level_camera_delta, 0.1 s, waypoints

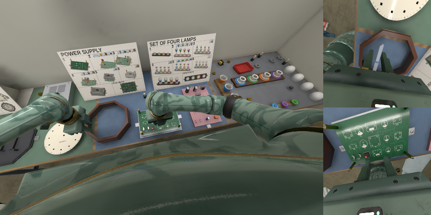R -9 538 189, 1 100 0, 98 -1 21, 37. L -358 518 156, -1 100 -1, -21 1 98, 23. Base. Camera 628, 0 89 45, 100 0 0

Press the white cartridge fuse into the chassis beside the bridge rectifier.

R423518488500500501489 L500500500501500501500 B500500500
